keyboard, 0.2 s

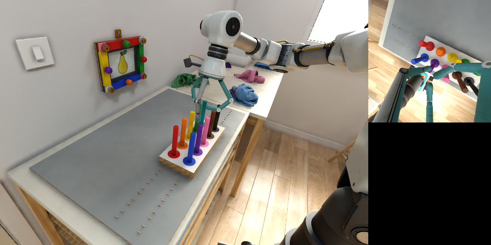R 81 344 542, -15 96 -22, 54 26 80, 8, tips 0 0 200, 13 8 146, -14 8 146. Base. Camera 529, 5 56 83, 100 -9 0

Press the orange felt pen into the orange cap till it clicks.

> a28 f3 w16 thumb 0 1 -1
